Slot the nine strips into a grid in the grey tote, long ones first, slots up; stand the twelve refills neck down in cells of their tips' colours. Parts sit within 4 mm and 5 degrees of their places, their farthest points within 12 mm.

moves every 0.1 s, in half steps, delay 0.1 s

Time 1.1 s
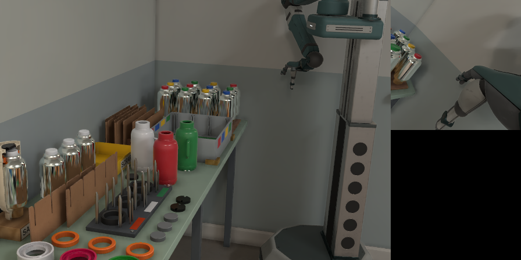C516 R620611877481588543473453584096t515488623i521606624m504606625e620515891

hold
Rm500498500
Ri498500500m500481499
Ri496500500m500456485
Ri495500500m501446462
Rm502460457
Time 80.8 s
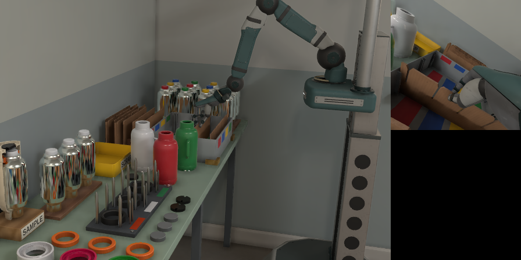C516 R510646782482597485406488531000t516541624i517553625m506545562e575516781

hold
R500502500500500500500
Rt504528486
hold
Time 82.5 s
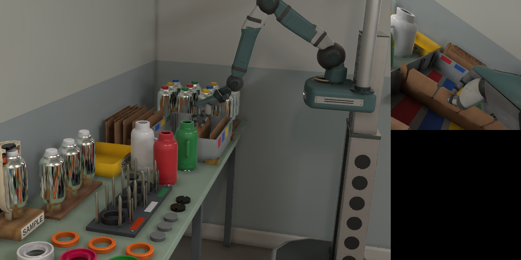C516 R510645782483597486406488531000t516537624i516557625m507544564e577514781

R493450509502500499500t499498500m500499507
R481452529502502499500i499501500m500500505
R463472555504506499500m500501504
R449490575506508498500m500500502
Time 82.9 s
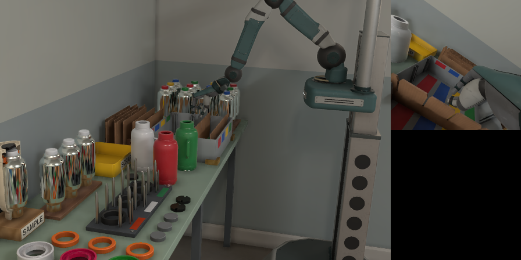C516 R506636788483598488406488532001t515535624i516559625m507544571e581509784

R443500581506508498500m500500502
R445502581506506500500m500500502
R445500582506506500500m500500502
R444502585504508500500
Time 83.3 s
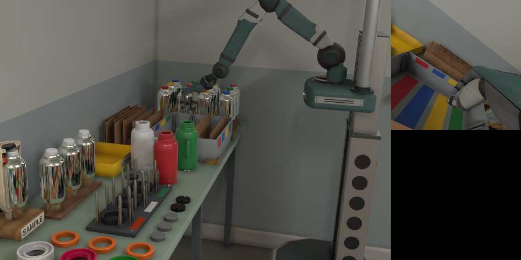C516 R493636806484598493408488537001t515535624i516559625m507544573e578515791

R444502585504508500500
R445502582504506499500
R447502582504506499500
R450502577504506500500
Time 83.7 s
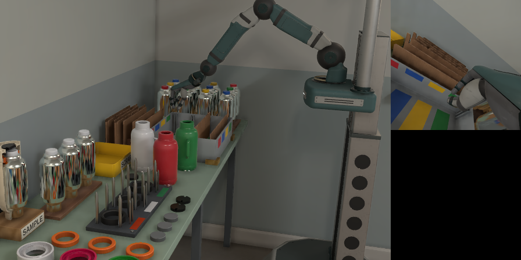C516 R481637824485599496410488541001t515535624i516559625m507544574e573524798

R456502566503506501500
R467500553
R477500536503502501500
R489500521
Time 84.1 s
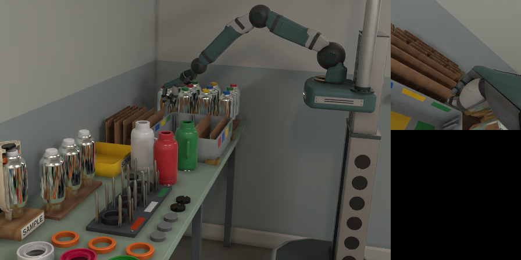C516 R473637835485599498411487544001t515535624i516559625m507544574e571532803

R495500510
hold
hold
hold
B504500502
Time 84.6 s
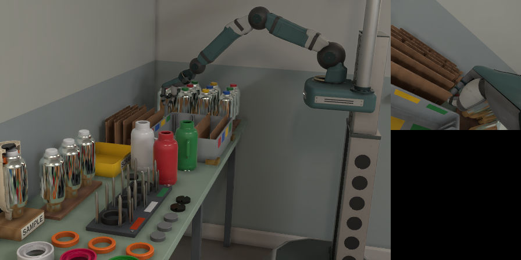C516 R472637836485599499411487544001t515535624i516559625m507544574e571533803

B516500509
B531500518
R494506500499500498500 B544501525
R496504500 B550501529
